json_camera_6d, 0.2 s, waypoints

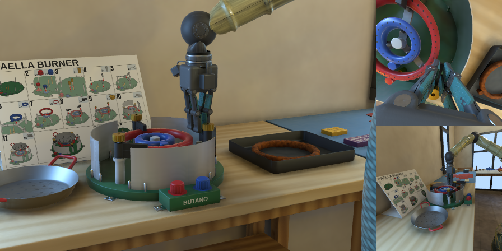R 25 -5 1289, 0 97 25, 85 -13 50, 10. Base. Camera 406, 0 -97 -24
{"arm": {"position": [0.025, -0.005, 1.289], "rotation": [-0.521, -0.213, 0.827, 0.854, -0.129, 0.505], "gripper": 0.010}, "base": [0.000, 0.000, 0.000]}

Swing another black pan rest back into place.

{"arm": {"position": [0.022, -0.009, 1.286], "rotation": [-0.586, -0.194, 0.786, 0.810, -0.144, 0.568], "gripper": 0.000}, "base": [0.000, 0.000, 0.000]}
